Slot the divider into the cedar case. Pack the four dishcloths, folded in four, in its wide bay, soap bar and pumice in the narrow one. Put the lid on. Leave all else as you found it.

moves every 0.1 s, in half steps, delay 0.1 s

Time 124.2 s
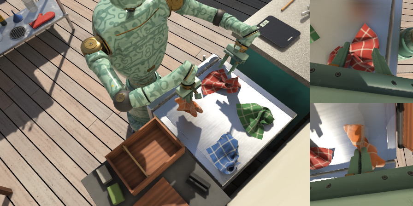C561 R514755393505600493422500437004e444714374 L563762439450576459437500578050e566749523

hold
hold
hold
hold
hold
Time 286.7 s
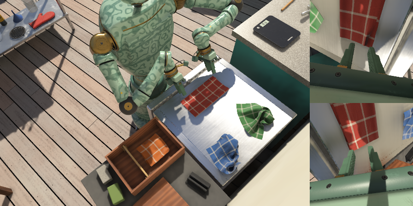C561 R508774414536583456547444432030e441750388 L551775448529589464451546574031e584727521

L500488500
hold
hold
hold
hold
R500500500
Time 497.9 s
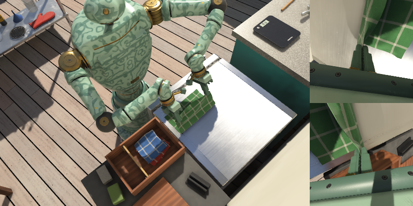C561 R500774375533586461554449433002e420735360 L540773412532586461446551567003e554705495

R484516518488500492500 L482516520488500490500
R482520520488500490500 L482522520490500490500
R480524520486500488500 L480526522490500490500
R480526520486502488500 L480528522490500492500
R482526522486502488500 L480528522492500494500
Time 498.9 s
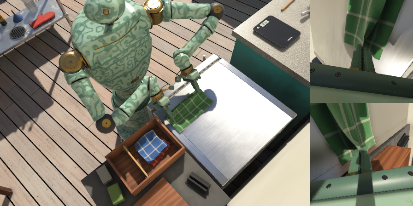C561 R492785384544571445544429445002e417746364 L531785422541575449453566558003e554718499

hold
hold
R500500500
R500500500500500500514 L500500500500500500514
L498502502502500502500
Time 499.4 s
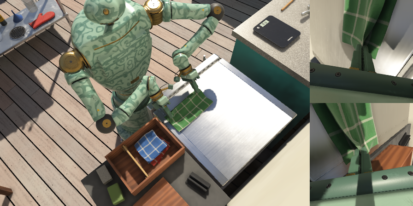C561 R491786385545571445544429445008e416747364 L530786423541575449452566558003e554718499

R498502502500500502500 L496502504504500502500
R492500510506500506500 L492498510508500506500
R486496518512498510500 L488496516514500510500
R480494522514498512500 L484494520516500512500
R480496522514500512500 L482494520516500514500
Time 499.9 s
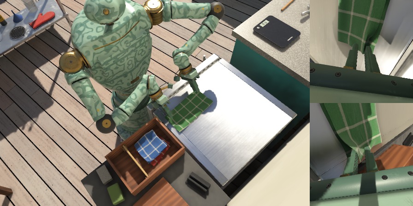C561 R489786388541576449548435442016e416747364 L528786426537581455449558563017e554716499

R480496522514502512500 L482496522516500514500
R480492524514502512504 L482492520516500514504
R484472520516504510500 L486472516522504514500
R488452514516506508507 L494450508524508516504
R496446506514510504500 L502446496520512510500
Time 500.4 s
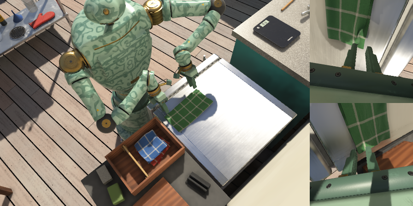C561 R484782394532586460552449432025e417746364 L524782431525592469444540573025e555711500

R504454502510516500505 L510452488514516504506
R508458500510518498500 L514458484510518500500
R508462498508516496500 L514462484508516500500
R504476500 L508476490506510500500
R500492500502502500500 L502490496
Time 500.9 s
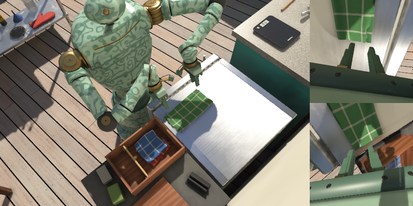C561 R486770394529589464542455421030e422735361 L527770428518596477454529584031e554701499

R500498500
hold
R500498502500502498506 L500498498500502500505
R502498504504512496500 L506496488504512500500
R504496508508524492507 L512492476508524500507
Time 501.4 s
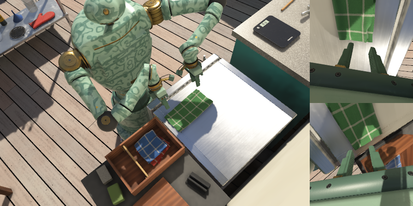C561 R486770394529589465540455420036e422734361 L527770427518596478456528585036e554701499

R504496508510530490500 L515490472510530500500
R504494510510530490506 L517490472512532500505e498486476
R504494510510528488500 L517490472512532500500
R504494510510528488506 L515490470510532502507
R504494510510530490500e508494504 L515490472510532502500
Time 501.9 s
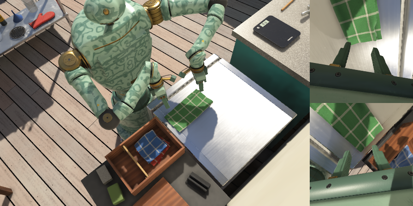C561 R487769396528589465513460409054e425730361 L531767419512598483482519597055e554698493

R504494510510530490506 L517490472510532500505
R502496510510528490500 L517488472510532500500
R504496510510528490500 L513490472510532500500
R512500512512528490500 L503498470508532500500
R518502516512530488500 L489504466506532500500
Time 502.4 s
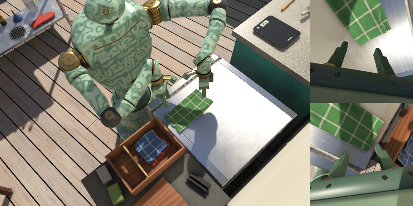C561 R489768399527590466484469406060e428727363 L536765411507599490511509599060e553698485

R520506516510530488500 L483506466504532502500
R522506516510530490500 L483506464504534502500
R522506516510530490500e520506518 L483508466504534502500
R520506518510528490500e518508518 L483508466504532502500
R520508516510528490500e516506518 L483506466504532502500
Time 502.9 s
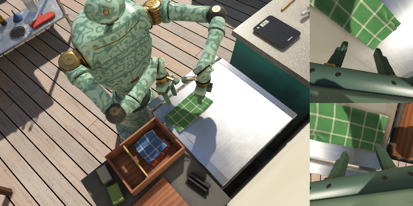C561 R495770403527590466455481413060e433727367 L532767402503600494541504591060e550701474

R520506516510530488500e516502518 L483504466504534500500
R520506518510530488500e516504520 L483506466504534500500
R522506516510530490500 L483508466504532502500
R522506516510530490500 L483506466504532502500
R518506516508526490500 L483506470504530502500
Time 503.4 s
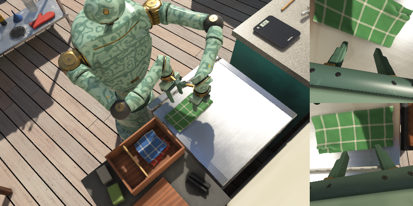C561 R501772407526591467431493428060e438728372 L528769392501600498567501574060e546704463

R512504512506516492500 L490502480502520500500
hold
L498500500
hold
R500502500 L498504500
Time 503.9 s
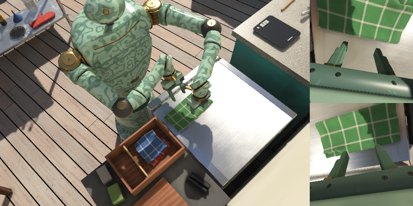C561 R503772409527591467424499435060e440728374 L526770389500600499575500566060e543706458

R506518496 L494524504
R512534494 L490544508
R514544492498500502500 L488556508502500500500
R514546494 L486558508
R512550494 L488560506
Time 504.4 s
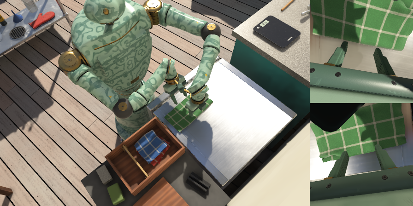C561 R506780407526591467424498435060e439733376 L524780390500600500575499566060e543711458

R510552494 L492558504
R504534496 L496538502
R500512498e494516502
Le502494500
hold
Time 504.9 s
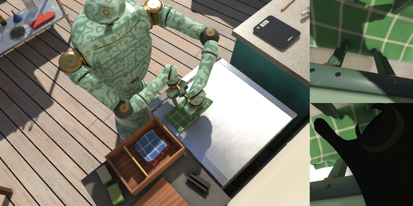C561 R507789406526591467424498435060e438740378 L523790391500600500575500566060e542718458

hold
hold
R500500500 L500500500
R500502500 L500504500
R500504500
R500504500 L500504502
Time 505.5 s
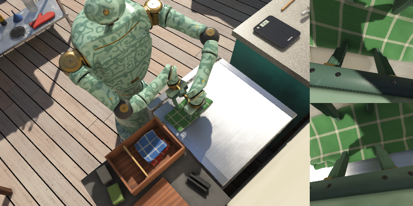C561 R507789406526591467424498435060e438740378 L523790391500600500575500566060e542717457

R502504500 L500504502
R502504498 L498504502
R500504498 L498504500
R500504498 L498504500
L500504500
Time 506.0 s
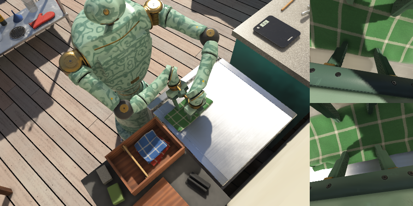C561 R508791405526591467424498435060e438741378 L523791391500600500575500566060e542718457

R500502500 L500506500
R500504500 L500506500
hold
R500504498
hold
hold
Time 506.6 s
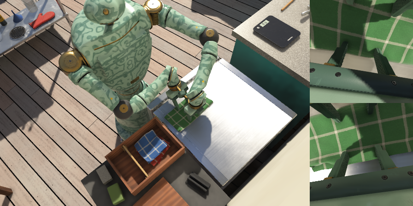C561 R508791405526591467424498435060e437741378 L523792391500600500575500566060e542718457

R502504498500500500490 L500504502500500502490
R500504500500500500490 L500504502500500502490
R500504500500500500494 L500504500500500500494
hold
hold
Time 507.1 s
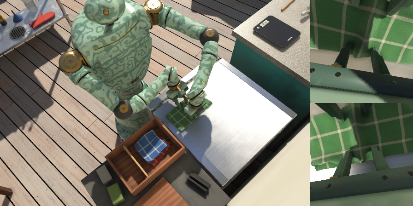C561 R508791405527590467424499435044e437741378 L523792391500600500575500566044e542718458

R500504498500500502500
R500504498500500502490 L500504500500500500490
R500504498500500500490 L500504500500500500490
R500504500500500500495 L500504502500500500495
hold
hold
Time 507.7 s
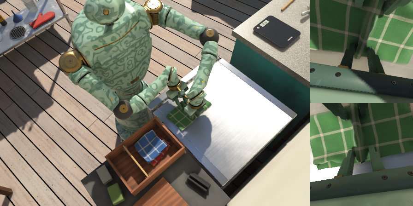C561 R508791405527591467424499434029e437741378 L523792391500600500575500566029e542718458

hold
R500504500500500500490 L500506500502500500490
R500504500500500500490 L498506500502500500490
R500504498500500502494 L498504502500500502494
hold
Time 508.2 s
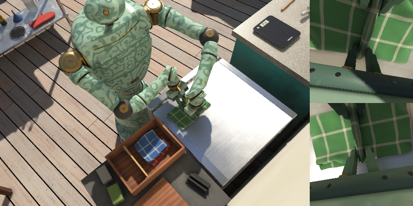C561 R508791405527591467424498434018e437741378 L523792391500600500575500566019e542718457

L500504502500500500500
hold
R498504500500500500493 L500506500500500500493
R500504500500500500493 L500506500500500500493
L500506500500500500495
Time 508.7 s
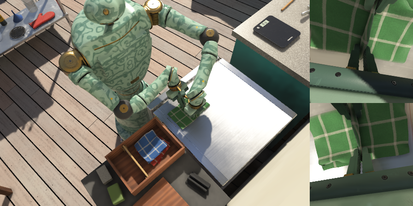C561 R508791405526591467424498434006e437741378 L523792391500600500575500566010e542718458

L500504500502500500495
R500506500 L500504502502500502495
L500506502500500502495
hold
R500504500
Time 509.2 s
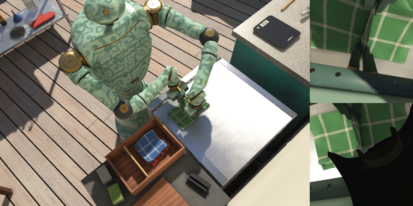C561 R508791405526591467424498434006e437741378 L523792391500600500575500566008e542718457

L500506502
L500504502
hold
hold
L500506502
hold
hold
R500506500
hold
hold
R500504500
hold
L500504502
hold
hold
L500506502
hold
R500506500
hold
hold
R500504500
hold
hold
L500504502
hold
L500506502
hold
R500506500
hold
hold
R500504500
hold
hold
L500504502
hold
hold
L500506502
hold
R500506500
hold
hold
R500504500
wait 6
R500500500
hold
hold
hold
R500500500
hold
hold
hold
R500500500500500500503
hold
R500500500500500500495
hold
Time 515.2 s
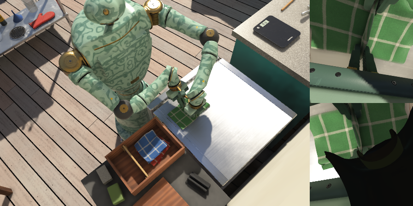C561 R508791405526591467425498434008e438741378 L523791391500600500575500566008e542718458

hold
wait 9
R500484500502496500500 L500482500502496500500
R500464500506494500500 L498458500504492502500
R500452502506494500500 L498446500504494502500
R498448502504498502500 L498444500504498504500
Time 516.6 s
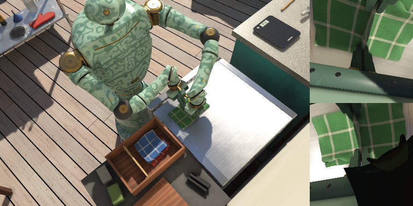C561 R508787405527591470426499433005e437740377 L523787391499600501574500568004e543716457

R498448500502496504500 L500446500504496504500
R496450498502492504500 L502448500504492504490
R494450496504492504500 L500450500504490502500
R494450496504492504500 L500448500504490502500
R494450498504490504500 L500448500504492504500
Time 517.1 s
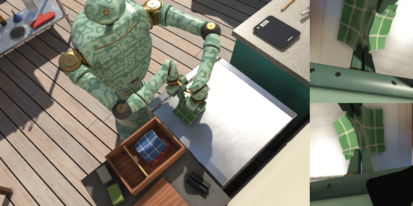C561 R508774405526593474430500429005e438731373 L523773391496600504570500572003e543708457

R494452496502488504500 L500452500502490504500
R492458488502482504500 L502458498502482504500
R488468480502476504500 L502466494502474504500
R488472476502472504500e478502478 L500472492502470504500
R488472474500470506500e480502482 L500472492502470504500
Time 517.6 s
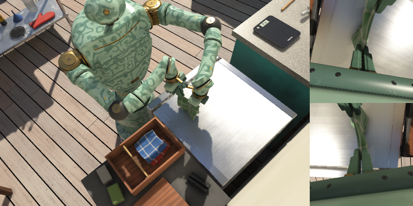C561 R506762402527594480441500419005e436725369 L523762390492599506559500581003e542701457

R488472476500470506500 L498472494500470506500
R490472476500470506500 L498472494500470506500
R490472474500470506500 L498472494500470504500
R489472472500470506500 L498472494500470504500
R490472474498470504500 L498470496500470504500
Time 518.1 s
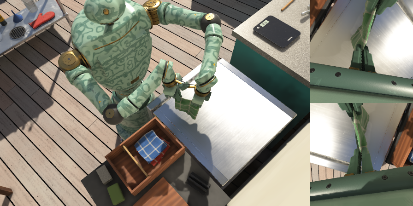C561 R503754395526596488466498406005e431724364 L523754388486599503534502594003e542696457

R492474474498470504500 L496472494498470506500e498474506
R489478468496472504500 L492478488494472504500e500482506
R487484460492472504500 L490482482492472502500e500488506
R487486458490472502500 L490484480492472502500
R487484458490472502500 L488484480490472502500
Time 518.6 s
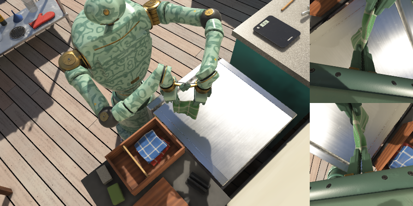C561 R500748386525597493493494400005e427722360 L521748385482598495507506600003e541691459

R487486460490472502500e486508490 L486488480490472502500
R489486458490474502500e486510492 L488486478490472502500
R489488458490474500500 L486486478490472500500
R489486460490472500500 L486484478490472500500
R489486460488472500500 L484486480490474500500
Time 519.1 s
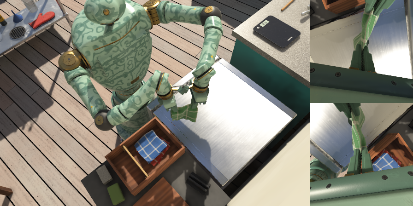C561 R497745375526596491518486403005e422724358 L518744379484597482481515597003e541688459

R491486460490474498500 L486486480490474498500
R493486460490474498500 L486486478490472498500
R491486462490474498500 L484486480492474498500
R494492476494484498500 L490490488494484498500
hold
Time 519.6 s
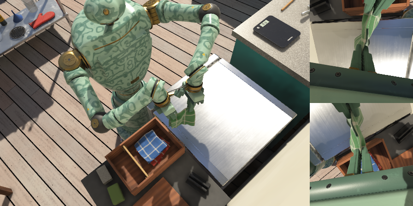C561 R495741364530595489542477412005e418726356 L514741373491595471458523588003e539684458

hold
hold
hold
hold
R500498502
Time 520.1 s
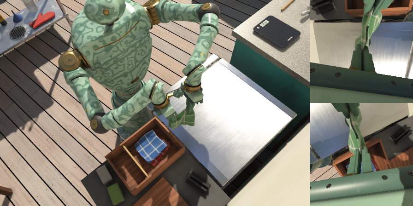C561 R495741363530595489543476413005e418726356 L514741373492595469456524586003e539683458

hold
R498498502
R498498502500498500500
hold
hold
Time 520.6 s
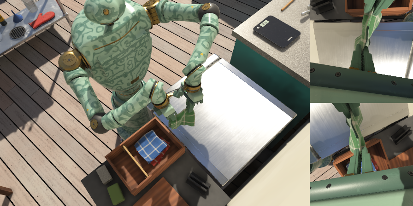C561 R495741363530595489544476413005e418726356 L514741373492595469456524586003e539683458

hold
hold
R490494474492494498500e490512498 L486494478494494498500e486488484
R479488448486490494500e478520494 L473490455488490494500
R473490437486488492500e470526493 L467490445486488492500
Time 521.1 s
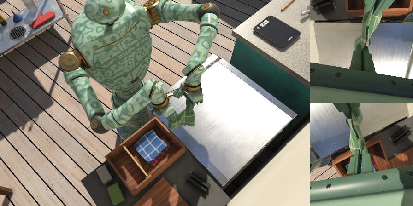C561 R494740361531594487545474415005e417727356 L513740371492594468455526585003e538683457

R473494437486488492500e470530495 L467494445486488492500
R475496438486488492500 L471496447484488490500
R477496438486490492500 L471496447484488490500
R475496436486490490500 L471494447486488490500
R475496436486490490500 L471496445486488490500
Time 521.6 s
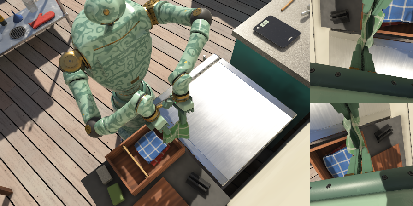C561 R487739344539590480552460424005e409735354 L505739356504590456449540576003e528680447

R481498438486492490500 L477498444486492490500
R487500440486494490500e490532512 L485500442486494490500
R491502440486496490500 L489502442486496490500
R491502440486498490500 L489502442486498490500
R489500440486498490500 L487500442486498490500
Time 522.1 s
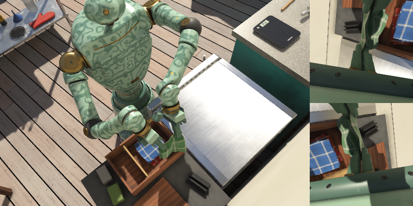C561 R483739328549583473553447433005e405742356 L500739341515583446447553567003e516682437

R489502442486498490500 L489502444488496490500
R493510452488498490500 L493510452488498490500
R499516462490500492500 L499518462490500492500
R503520468492500494500 L503522470492500494500e474520483
R503522472492500494500 L504524474492500494500e478522484
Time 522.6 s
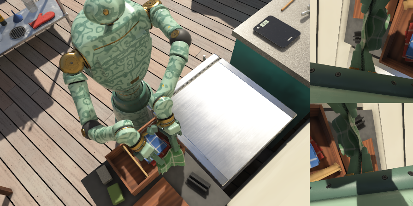C561 R481741313556575465549436440005e401746357 L497741327522576438451563560003e506689429

R498534484 L500532484e486522488
R496542500 L496542498
R496546506 L498546506
R494544508 L496546510
R484538518 L486538520e512510502
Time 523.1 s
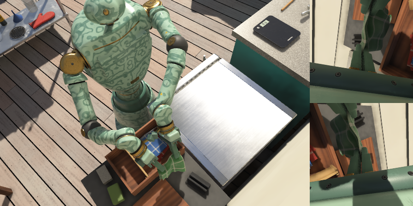C561 R481751310558573463547433443005e398752360 L497751323524573436453567558003e503695426

R475530530 L475528530e520504508
R471524539 L471522539
R471524539e468530521 L471522539
R471524537504500502500e472524519 L473522537504500502500
R473524535506500504500 L471522535506500504500
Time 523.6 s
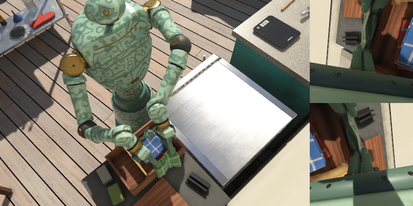C561 R475759317558573463547433443005e389760364 L491760331524573436453567558003e507695428

R473522535506500506500 L471522535508500506500
R473520533506500506500 L475522534508500506500
R482512520506500504500 L484512522
hold
R500500500
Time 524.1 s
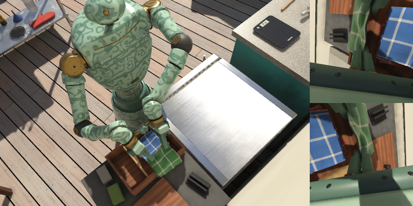C561 R468765325555577466549438439005e383763367 L485765339521577440450561561003e508694428

L500500500
R500498502
hold
hold
R490506514504500504500 L488506514504500504500
R483512526508500508500 L479512526508500508500
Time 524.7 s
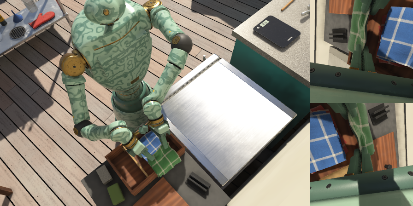C561 R468765326555577467550438439005e383763367 L485765339521577440450561562003e508694428

R477516530510500510500 L475514530510500508500
R477516530510500510500 L475514528510500508500
R477514528510500510500e488500502 L477514528510500508500
R479512526510500508500e490500502 L479512526510500508500
R481512526510500508500 L479512526510500508500
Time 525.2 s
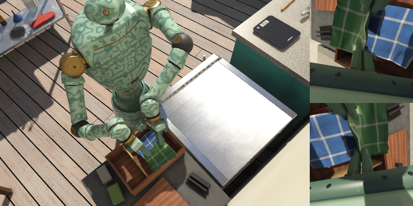C561 R463769333548583473554448434005e379763367 L479769346515583447446552566003e509694429

R479514526510498508500 L481514526508500508500
R480514524510498508500 L480514524508500508500
R480514522510500508500 L480514524510500508500
R482514522510500508500 L482512522510500508500
R482514522508500508500 L482512522510500508500
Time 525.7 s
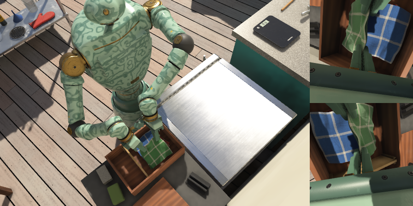C561 R457773339543588481557457430005e375762367 L473773352509588454443542570003e510695429

R484514520508500508500 L484514520508500508500
R486514516510500508500 L486514518508500508500
R488514516510500508500e498498498 L486512516510500508500
R488512514508500508500e498498498 L488510514510500508500
R492506510506500506500e498498498 L492508510
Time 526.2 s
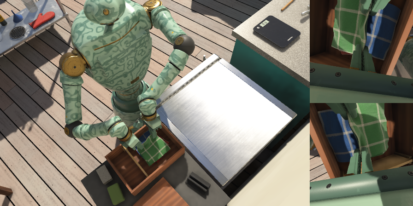C561 R453777344536592489560467427005e372761366 L469777357503592462440532573003e510698429

hold
hold
hold
hold
R500510502504500502500 L500508504502500502500
R498520504506498502500 L500516504506500504500
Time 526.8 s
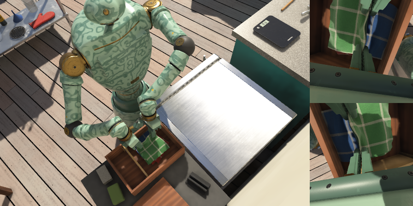C561 R453778345534594491560471426005e372761366 L469778358501593464440529574003e511699429

R498516504504498502500 L500514502
hold
hold
hold
hold
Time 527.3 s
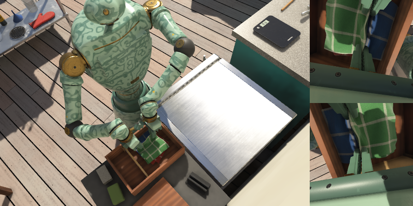C561 R452780346533594494561474425005e372762366 L468780359499594467439526575003e511701429

R500498500504502504510 L500498502504500504511
R498494500508502506509 L498494502506500506500
R498490504510500508500 L498490504510500508500
R494486508512500512500 L496484508514500510500e500496500
R490480514516500514500 L490480512516500514500
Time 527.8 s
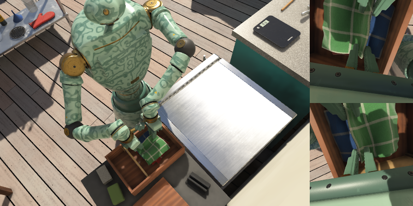C561 R452779346529596499562481424014e373759364 L468779359495596472438519576014e511702429

R486476516518500514500 L484474516516500514500
R484472518516500512500 L484472518514500512500
R484468518512500510503 L486468518512500510503
R490464512 L490466514
R496464506500500500503 L496466508500500500503
